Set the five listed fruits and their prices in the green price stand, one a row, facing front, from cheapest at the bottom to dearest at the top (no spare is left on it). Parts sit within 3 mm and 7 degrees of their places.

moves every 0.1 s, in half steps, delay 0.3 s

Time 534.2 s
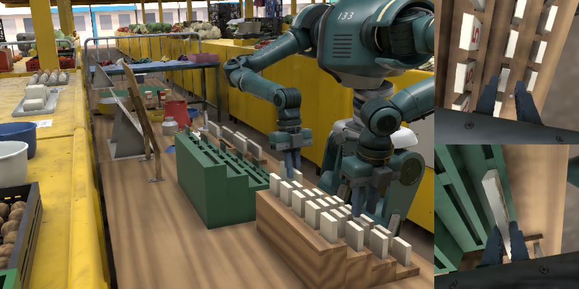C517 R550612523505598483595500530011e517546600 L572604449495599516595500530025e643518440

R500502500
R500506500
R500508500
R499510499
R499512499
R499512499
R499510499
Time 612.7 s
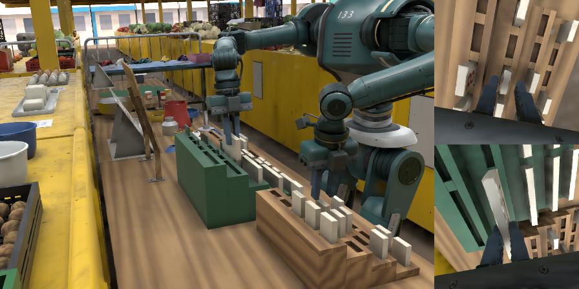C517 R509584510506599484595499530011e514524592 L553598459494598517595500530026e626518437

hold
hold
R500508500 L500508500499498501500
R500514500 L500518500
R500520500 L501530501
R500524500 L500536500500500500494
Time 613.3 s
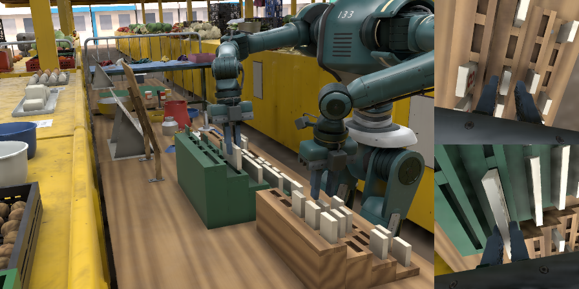C517 R509587509506599484595499530011e515526592 L553598459494598517595501530026e626519437

R500520500 L501532499
R500514500 L501524501
L500512500
hold
hold
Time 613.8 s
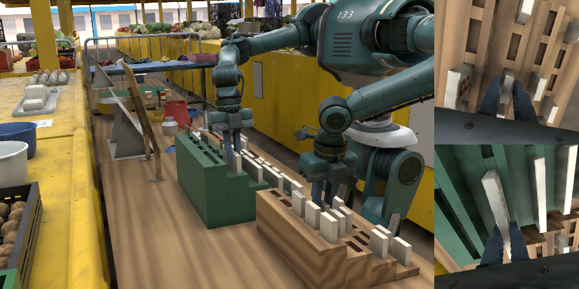C517 R508593509506599484595499530011e515528592 L553606459494598516595501531020e624520437

R500502500500500500514 L501500501500500500480
hold
L500500500
hold
R500498500 L500496500
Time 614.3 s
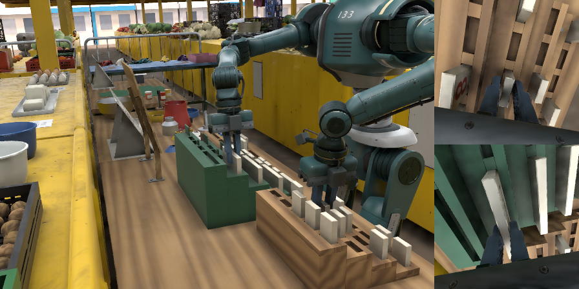C517 R508594509506599484595499530018e516529592 L553607459493598516595501531015e624520437

R500486500 L500486500
R500470500 L499470501
R500446503 L491446513
R500428508 L480428528
R503434530 L464432548
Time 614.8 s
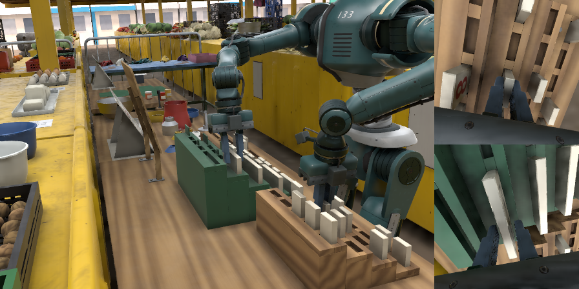C517 R508592509506599484595499530025e515527592 L553604459493598516595501531011e625520437

R505452554 L449446570
R505480580 L443460583
R509504597 L440470586
R510520604 L439474588e406490511
R512526606 L439476588e405486521
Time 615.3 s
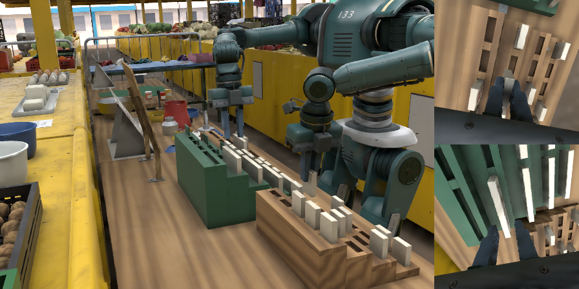C517 R509576517505599484595500530025e510519604 L545588472494598516595501531011e614518437

R510528604 L440476586e408486527
R512528603e506508600 L440476586e405488535
R512528603e513502599 L440474586
R510528604501500499500 L442476588
R510526604 L439474588
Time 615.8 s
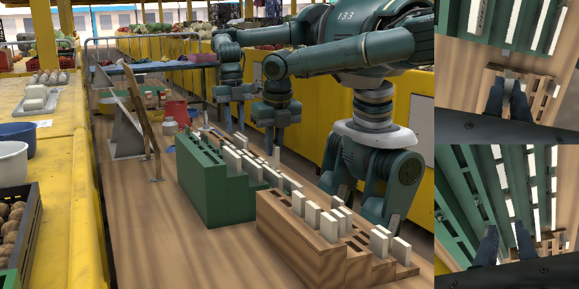C517 R512582546505598483595500530025e508522633 L528581496494598516595501531011e588514443

R512526603 L439474588
R510526601 L439478588e424484569
R510526601 L440484586
R510526601 L447500579
R510526601 L456522566
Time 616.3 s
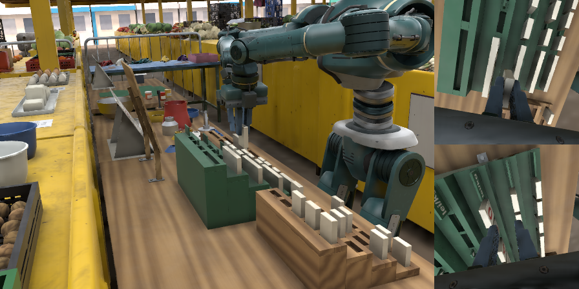C517 R514589574505599484595500530025e517523660 L512574520495598517595500531011e565512460

R510526601 L471548541
R510528599 L487566518
R510534590 L497558503
R508536578 L501538499501500499500
R504534552 L500520497
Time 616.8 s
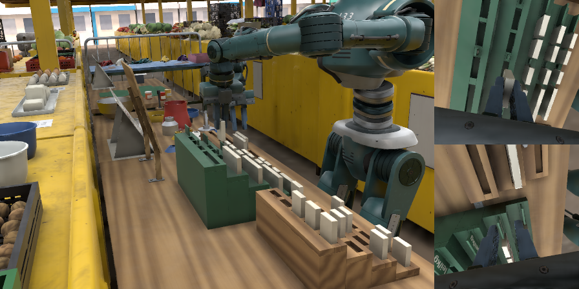C517 R517597603505599484595500530025e537523684 L500580538494598517595500531011e553517474

R503528527 L500506500500500500500
R500516508
L501500499
hold
hold
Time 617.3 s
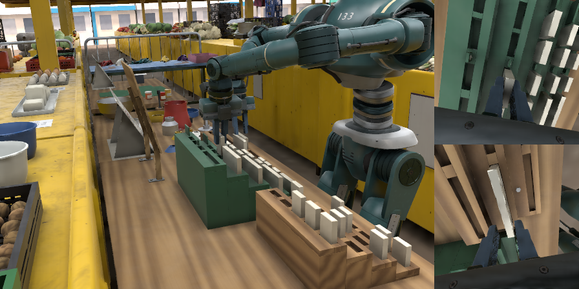C517 R518605618505599484595500530025e546523690 L500587538495598517595500531011e553520474

L500506500
L499512501
L499520501500502500500
L500524500
L500520500
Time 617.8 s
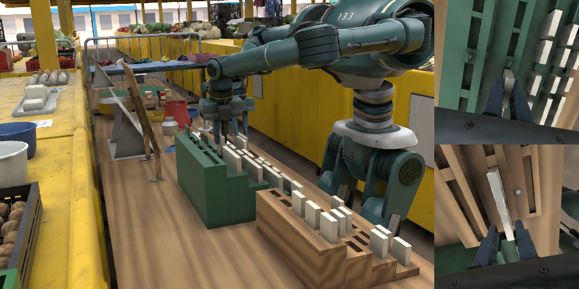C517 R518605618505599484595500530025e546523690 L500588538495598517595500531011e553520474

L500514500500500500514
L500508500
hold
hold
L500498500
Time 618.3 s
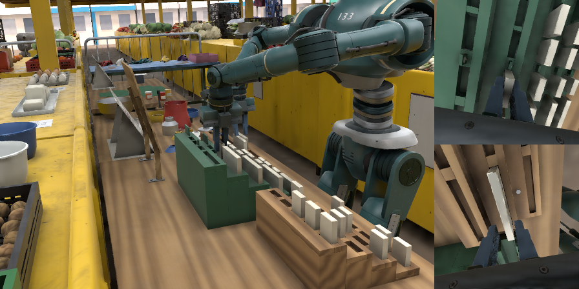C517 R518605618505599484595500530025e546523690 L500593538495598517595500530013e553523475

L500486500
L500472500
L500448500
L501428496
L509428481
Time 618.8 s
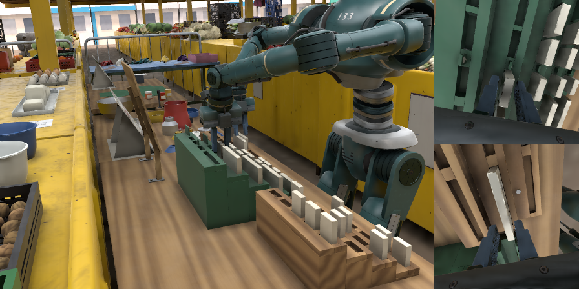C517 R518605618505599484595500530025e545523690 L500591538495598517595500530025e553521474

L517442461
L528464436e540472447
L537486418
L543502409
L544512407
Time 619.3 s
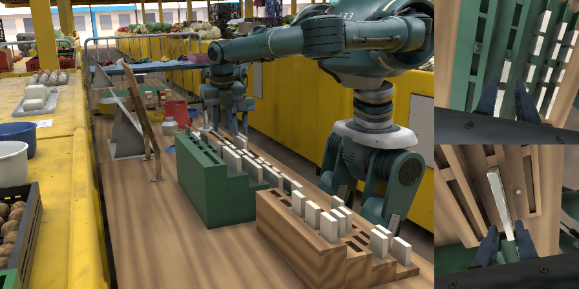C517 R518605618505599484595500530025e546523690 L502575532495598517595500530025e559512466

L543516406
L541516408
L543514409
L543516409
L543516409e572500466
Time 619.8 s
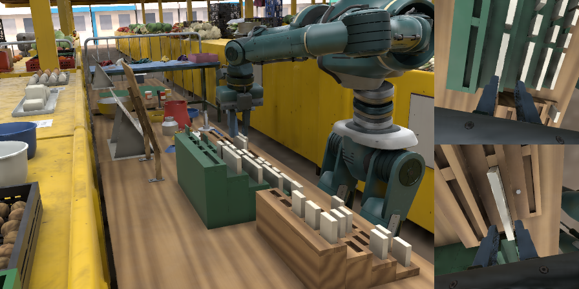C517 R518605618505599484595500530025e546523690 L514576506494598517595500530025e577514449

L543516409
L543514409500498500500
L544516407
L543514409
L543514409
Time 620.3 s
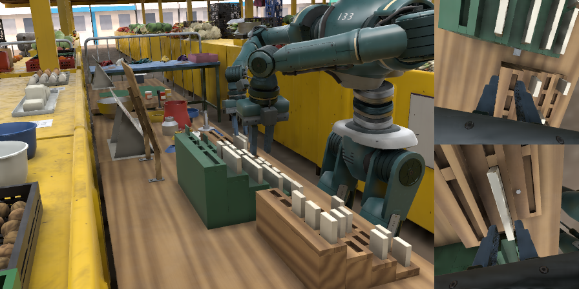C517 R518605618505599484595500530025e546523690 L525580481494598517595500530025e598516439

L541514408
L541516410
L539520416
L534522428
L523520448
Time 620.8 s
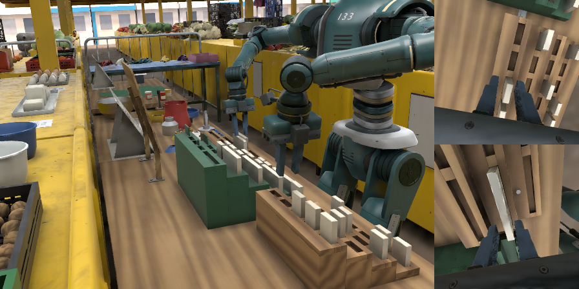C517 R518605618505599484595500530025e546523690 L536584458494598517595501531025e613518437

L513516471
L505512488
hold
hold
hold
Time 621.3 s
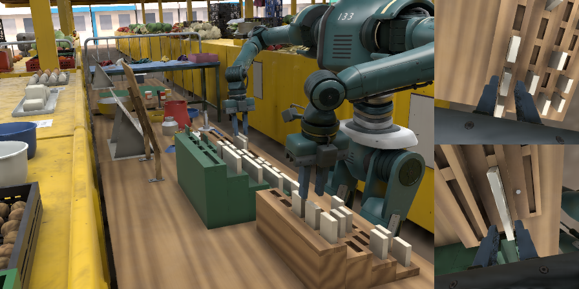C517 R518605618505599484595500530025e546523690 L544590441494598517595501531025e621519436

hold
L500522500e493496499
L500542503499502501495
L499544501
L500532500500500500500
L500516500
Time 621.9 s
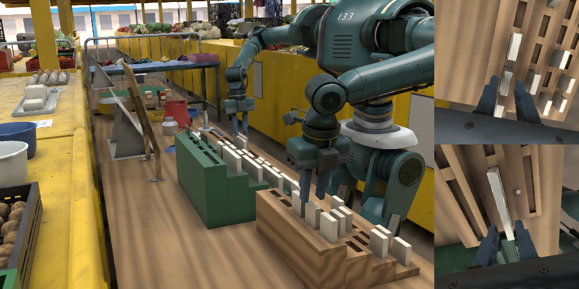C517 R518605618505599484595500530025e545523690 L544592441494598517595501531025e620519436

hold
hold
L500500500500500500480
hold
hold
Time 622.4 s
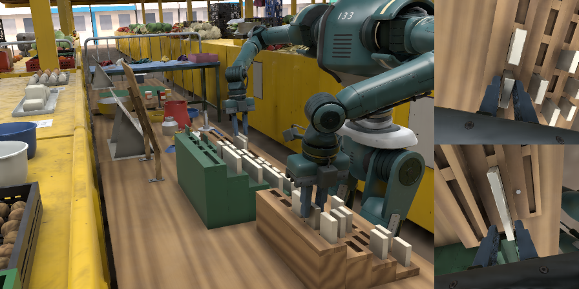C517 R518605618505599484595500530025e545523690 L544599441494598517595501530020e618520436

hold
L500498500
L500486500
L500470500
L500444500
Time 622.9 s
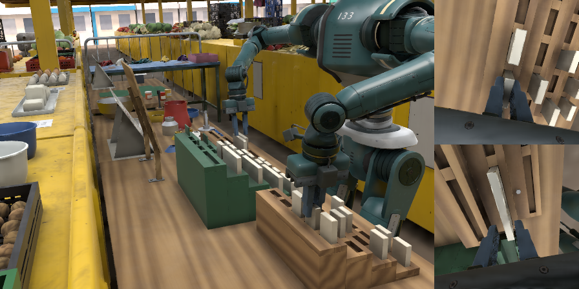C517 R518605618505599484595500530025e545523690 L544599441494598517595501530011e618520436

L497422503
L490418520
L481430542
L468450568
L461470587
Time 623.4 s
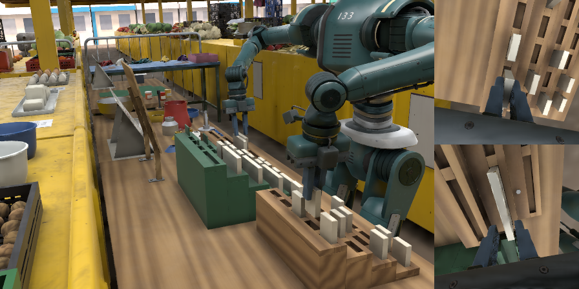C517 R518605618505599484595500530025e545523690 L543587442493598517595502530011e621518436

L459484595e446486505
L458492597
L456494595
L456496598
L456496598
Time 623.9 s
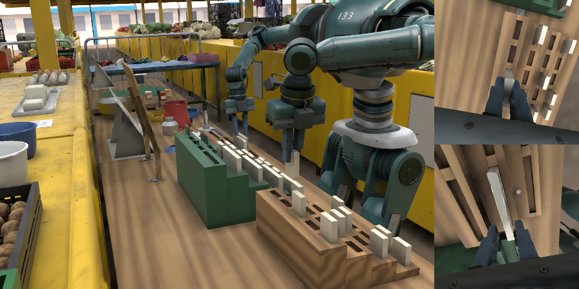C517 R518605618505599484595500530025e545523690 L535575461494598516595501530011e612515437

L458494597
L458494597
L457496594e418490539
L456494595e423486543
L458494597
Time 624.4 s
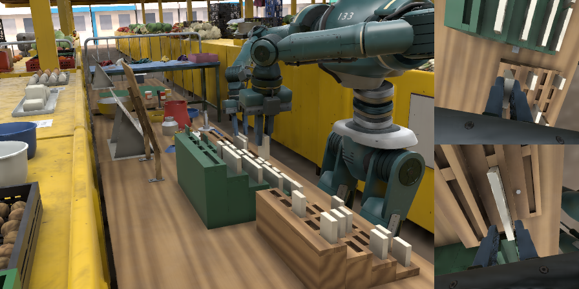C517 R518605618505599484595500530025e545523690 L523573488494598517595501530011e592513442

L459496595
L456494595
L458494597
L458494597
L459498595
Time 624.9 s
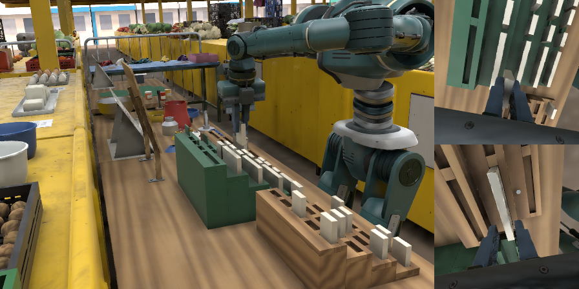C517 R518605618505599484595500530025e546523690 L511572517495598517595500530011e566511458

L459502595
L460516588e451502583
L465532577e461514575
L478554548e475528551
L491566522
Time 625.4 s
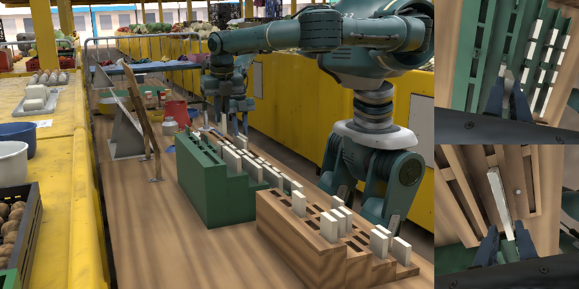C517 R518605618505599485595500530025e546523690 L500571541495598517595500530011e553512475

L497556506
L500538500
L499518499
hold
hold
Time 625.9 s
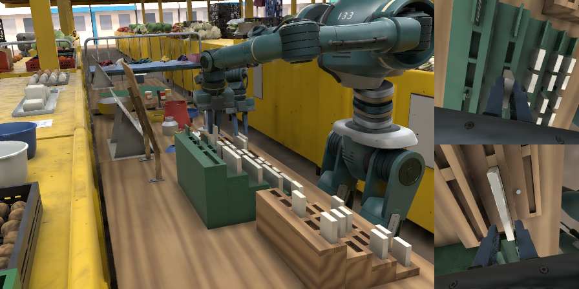C517 R518605618505599484595500530025e545523690 L495586553495598517595500530011e547519487

hold
L501508499
L503514500
L503520500
L500524500
L500520500
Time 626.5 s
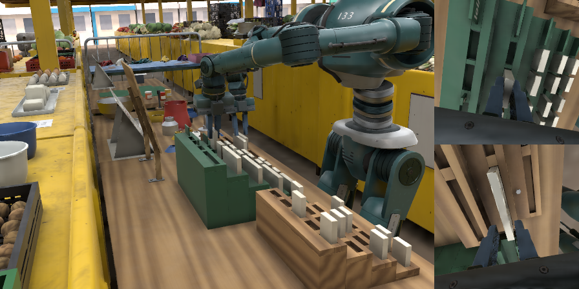C517 R518605618505599484595500530025e545523690 L495588553494598517595500530011e547520487

L500516500500500500515
hold
hold
hold
L500498500
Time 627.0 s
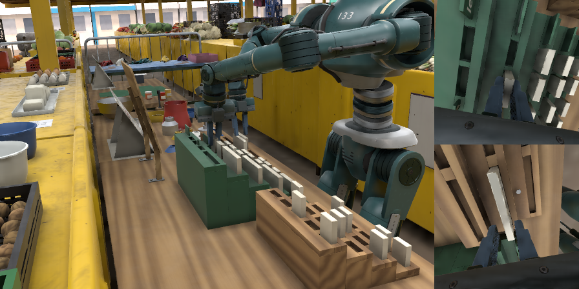C517 R518605618505599484595500530025e545523690 L495593553495598517595500530020e547523488

L500486500
L500470500
L501444499
L505426494
L519434477
